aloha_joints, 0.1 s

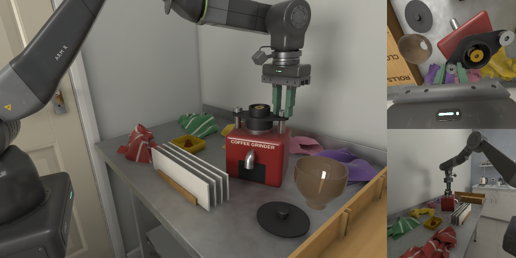R joints 0 56 45 0 79 167, 735 -71 202, 0 0 -100, -21 98 0, 26. Torso joints 460. Base. Camera 306 -564 396, 31 88 -35, 93 -36 -7
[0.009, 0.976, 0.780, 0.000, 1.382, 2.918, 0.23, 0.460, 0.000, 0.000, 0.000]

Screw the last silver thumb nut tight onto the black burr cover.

[0.009, 0.979, 0.773, 0.000, 1.387, 2.927, 0.37, 0.460, 0.000, 0.000, 0.000]
